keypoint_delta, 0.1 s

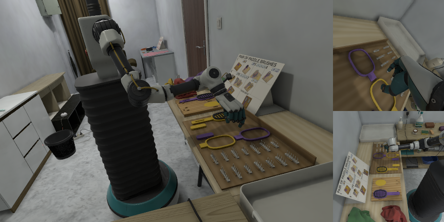R 234 423 699, 1 100 0, 60 0 -80, 27, tips 15 18 124, 16 76 125, 6 43 74, -10 40 66, -21 39 59. Base. Camera 525, -6 42 90, 99 14 0

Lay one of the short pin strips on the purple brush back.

R512511442512500507485500492t500499500i500501500m499500500r500500500l501500500 B500500500
